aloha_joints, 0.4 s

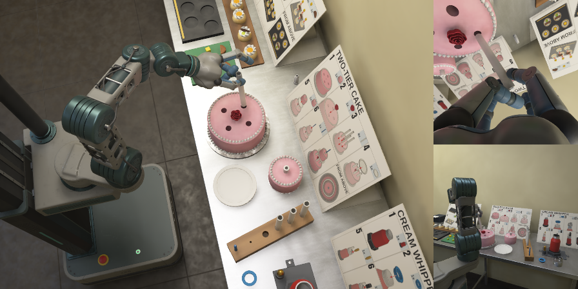R joints 28 -81 -6 121 42 24 5, 604 100 1050, 76 -1 -65, 63 29 72, 14, tips 0 28 121, 15 0 160, 0 62 157, -16 0 161. Torso joints 526. Base. Camera 471 -631 2286, 2 40 -92, 97 -21 -7
[0.490, -1.414, -0.106, 2.116, 0.731, 0.410, 0.083, 0.09, 0.000, 0.028, 0.121, 0.015, 0.000, 0.160, 0.000, 0.062, 0.157, -0.016, 0.000, 0.161, 0.526, 0.000, 0.000, 0.000]

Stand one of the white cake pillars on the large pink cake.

[0.483, -1.415, -0.087, 2.133, 0.737, 0.389, 0.097, 0.09, 0.000, 0.029, 0.121, 0.004, 0.000, 0.155, 0.000, 0.062, 0.157, -0.004, 0.000, 0.156, 0.526, 0.000, 0.000, 0.000]
